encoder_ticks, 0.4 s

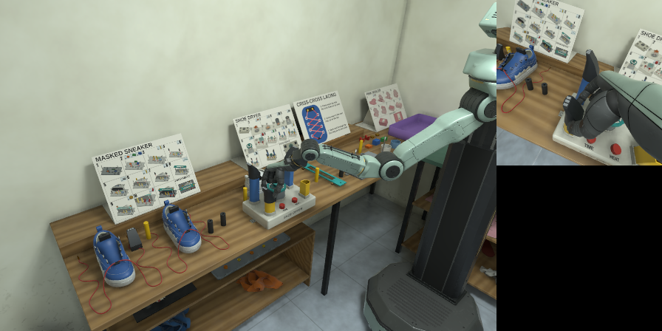R joints 35 46 65 -20 -75 62, 715 -491 173, 35 1 -94, 0 -100 -1, 28, tips 21 23 149, 24 85 151, 8 54 76, -13 52 67. Torso joints 632. Base. Camera 1539 422 952, -54 -70 -47, -79 62 -1
2441,2576,2785,1819,1191,2748,28,21,23,149,24,85,151,8,54,76,-13,52,67,632,0,0,2048

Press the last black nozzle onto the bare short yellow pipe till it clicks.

2453,2619,2839,1864,1112,2648,46,19,11,149,20,100,150,8,53,88,-13,49,78,632,0,0,2048
